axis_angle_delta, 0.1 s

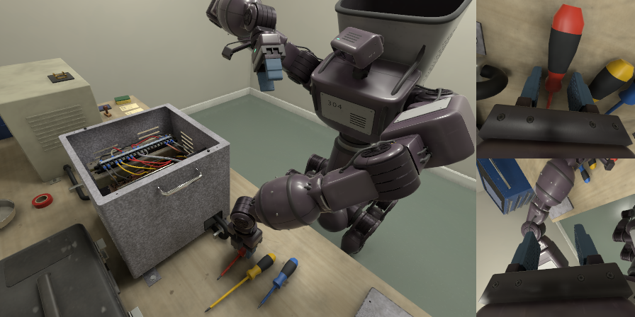R 571 -77 502, 34 62 -71, -35 -62 -70, 54. L 730 19 29, -3 0 -100, -14 99 0, 42. Camera 1048 321 717, -54 -58 -61, -74 67 2

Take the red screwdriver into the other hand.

right position: 0.0 0.0 0.0
left position: 0.0 0.0 -1.4; rotation: -0.34 -0.88 0.34 0.2
